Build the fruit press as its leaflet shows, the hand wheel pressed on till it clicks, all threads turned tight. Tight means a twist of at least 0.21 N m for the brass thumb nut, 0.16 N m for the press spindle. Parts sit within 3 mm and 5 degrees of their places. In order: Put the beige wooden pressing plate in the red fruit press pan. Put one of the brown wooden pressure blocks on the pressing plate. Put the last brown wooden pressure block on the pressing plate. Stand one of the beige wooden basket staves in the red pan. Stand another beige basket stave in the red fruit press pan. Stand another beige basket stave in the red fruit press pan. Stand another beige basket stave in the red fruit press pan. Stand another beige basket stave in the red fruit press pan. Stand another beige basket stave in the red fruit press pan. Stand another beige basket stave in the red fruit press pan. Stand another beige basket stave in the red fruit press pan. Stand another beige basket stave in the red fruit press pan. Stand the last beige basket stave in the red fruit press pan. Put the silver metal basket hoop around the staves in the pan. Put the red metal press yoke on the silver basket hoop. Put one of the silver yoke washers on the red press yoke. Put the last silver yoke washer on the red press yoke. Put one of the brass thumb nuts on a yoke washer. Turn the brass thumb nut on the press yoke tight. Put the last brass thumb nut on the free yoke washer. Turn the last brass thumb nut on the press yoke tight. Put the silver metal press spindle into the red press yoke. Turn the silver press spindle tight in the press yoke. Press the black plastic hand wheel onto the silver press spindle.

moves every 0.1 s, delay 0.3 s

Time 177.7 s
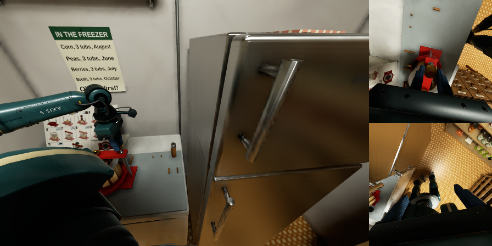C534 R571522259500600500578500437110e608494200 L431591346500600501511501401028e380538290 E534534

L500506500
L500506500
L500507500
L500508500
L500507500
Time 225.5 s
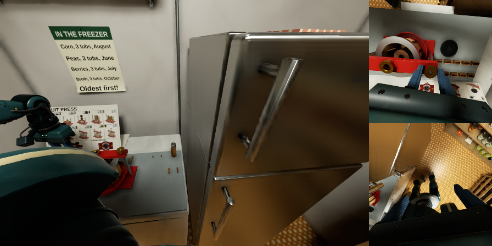C534 R571522259500600500578500437110e608494200 L380597340500600500401500483036e378528266 E534534

L500500499500443500500e501495500
L500500500500443500500
L500500500500443500500
L500500500500443500500e502493501
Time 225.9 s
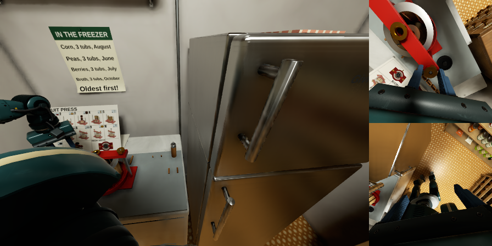C534 R571522259500600500578500437110e608494200 L380597340500600500449500414036e379526267 E534534

L501500500500443500500
L501501500500443500500e502493502
L500501500500443500500
L500500500500453500500
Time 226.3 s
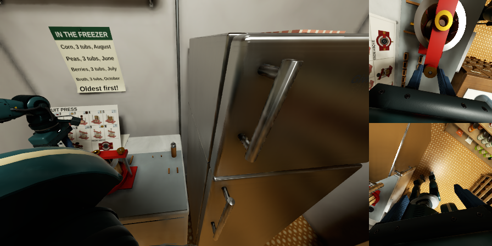C534 R571522259500600500578500437110e608494200 L380597340500600500533501406036e380522268 E534534

L500499500500469500500e501496501
L500500500500483500464
hold
L500500500500499499500
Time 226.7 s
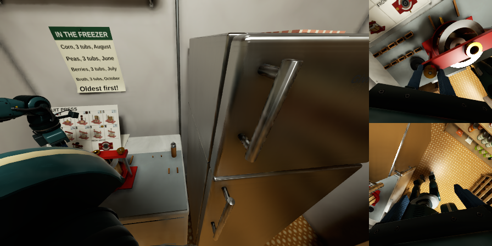C534 R571522259500600500578500437110e608494200 L380597340499600500586501449036e381519269 E534534

hold
L500500500500513500500
L500500500500537500500
L500500500500553500500e497510497
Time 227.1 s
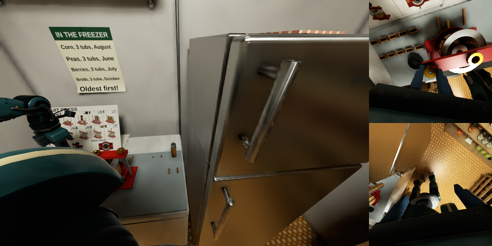C534 R571522259500600500578500437110e608494200 L380597340500600501593500463029e381519269 E534534

L500500500500558500500
L500500500500558500500e497510497
L500500500500558501500
L500500500500559500500e498508498
